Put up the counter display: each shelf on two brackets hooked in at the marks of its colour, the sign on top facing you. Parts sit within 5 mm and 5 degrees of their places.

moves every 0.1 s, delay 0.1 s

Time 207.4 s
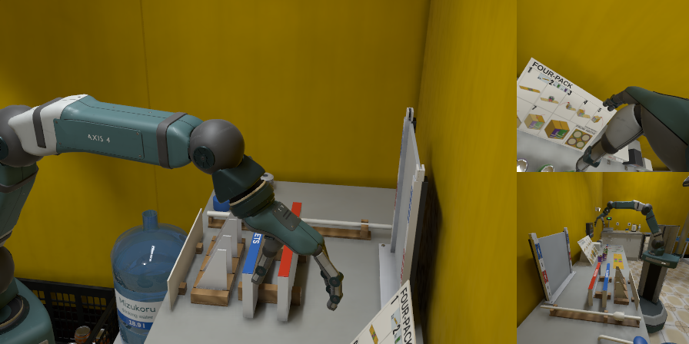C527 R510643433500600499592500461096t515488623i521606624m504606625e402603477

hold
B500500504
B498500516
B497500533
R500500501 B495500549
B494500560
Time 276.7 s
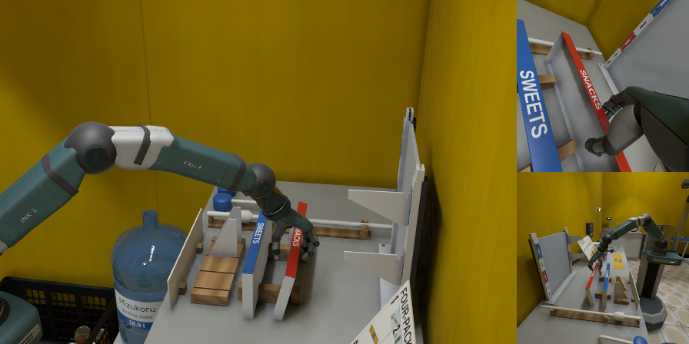C527 R515713558489599495592512537050t515514624i521580625m504579625e419625516

R488498501500499500500
R490498502
R491498502
R494500501
R498499501
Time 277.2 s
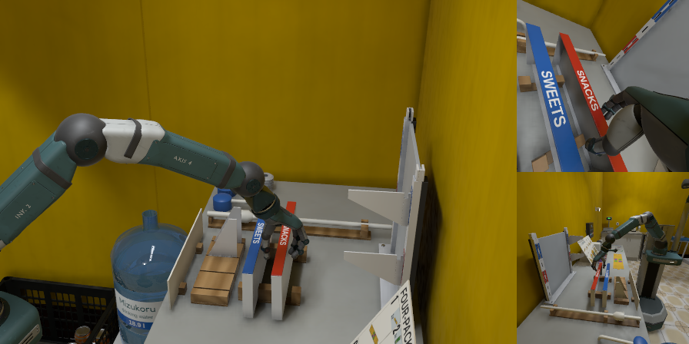C527 R509712559489599496592512538050t515514624i521579625m504579625e416621516

R501495500
R502489500
R503481500
R503477500
R502484499
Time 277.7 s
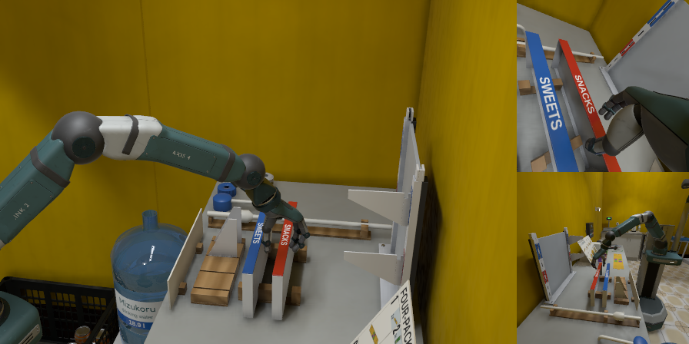C527 R510706559489599496592512538050t515514624i521579625m504579625e415620515

hold
hold
hold
R499489503t500512500i500488500m500489500
R497477507500499500500
R493468515498495500500t500503500i500498500m500499500
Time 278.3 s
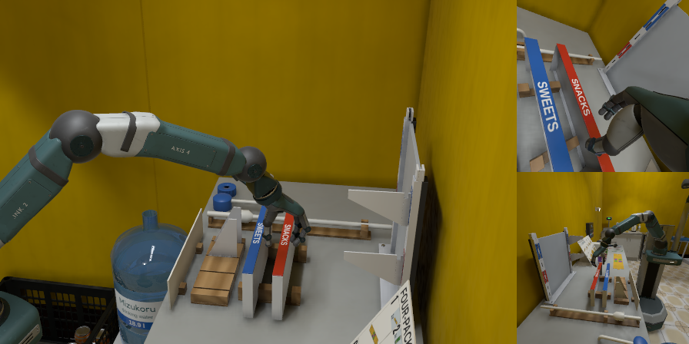C527 R510702559489599496592512538045t515517624i521577625m504577625e413619515

R488467523496489501500t501516497i500491498m500496499
R481474532492481501500t500503500i500497500m500498500
R476483537490475500500t501517495i500487497m500492498
R473489539489472500500t499496501i500502501m500498501
R473491539489472500500
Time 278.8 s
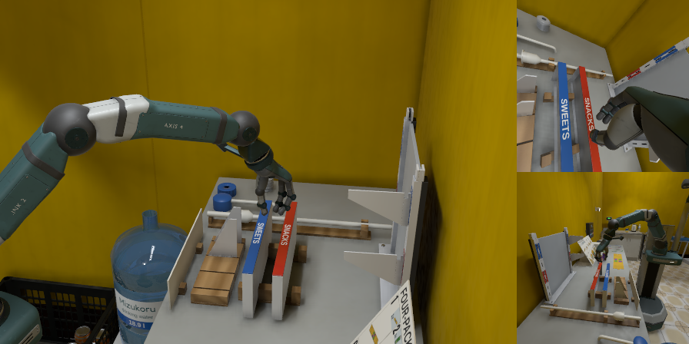C527 R503688572491598483579517559019t516532623i521564624m504568624e410617519

R472495540489472500500m500501501
R472501541490472500500t500496501
R471510542490471500500
R471518542491472500500
R473524538493475500500
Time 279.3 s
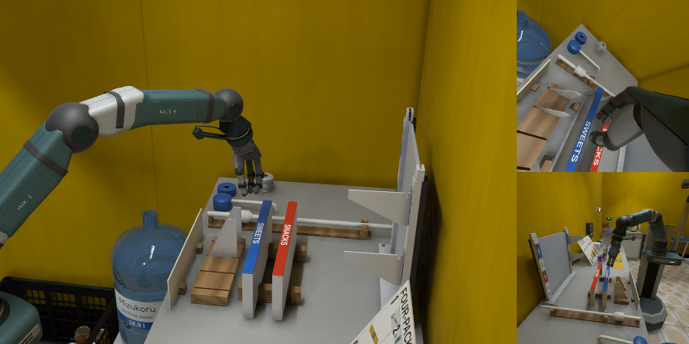C527 R489687591506593463540531586025t515527624i521567625m504567625e407621530

R477526531495480499500
R484526519497488500500
R491522509499495500500
R496514503
hold
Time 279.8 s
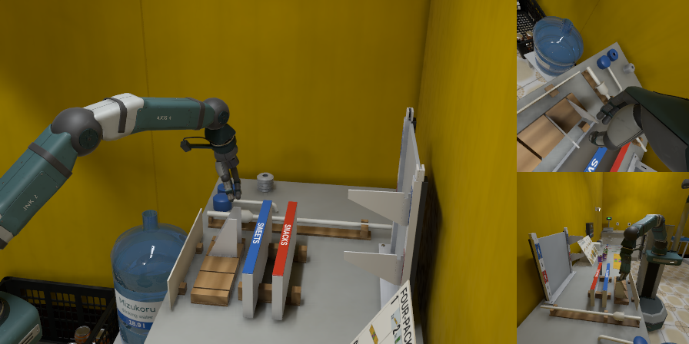C527 R479700604519589459513539591025t515527624i521567625m504567625e406627538

hold
hold
hold
R503509503
R505518506
R505523507
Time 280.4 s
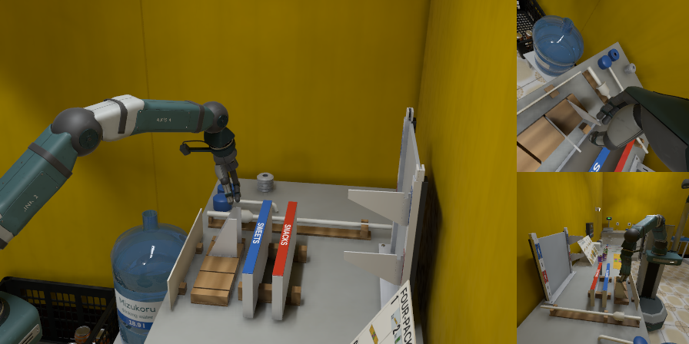C527 R479702605519589459513539591025t515527624i521567625m504567625e407628539

R503523505
R501523503
R501523502
R500524502
R500523502
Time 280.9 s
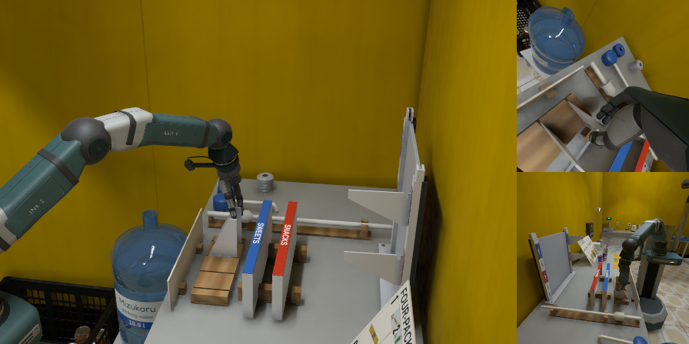C527 R481714607518589459513539591025t515527624i521567625m504567625e409634542

R500521502
R500519502
R500512501
hold
hold
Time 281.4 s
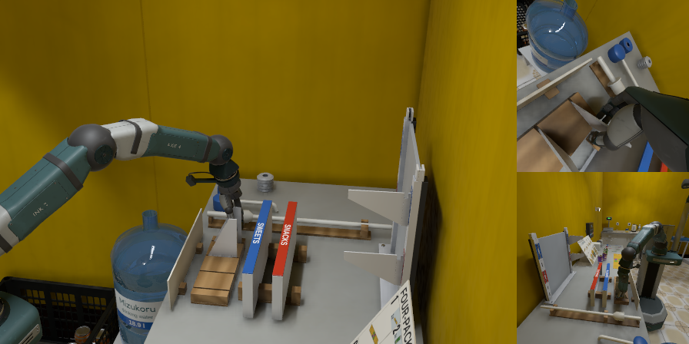C527 R481725608519589459513539591025t515527624i521567625m504567625e411638544

hold
Rt501511500i500490500m500486498
Ri500480493m500481491
Ri499480493m501481490
Rt500504500i499482491m501483488
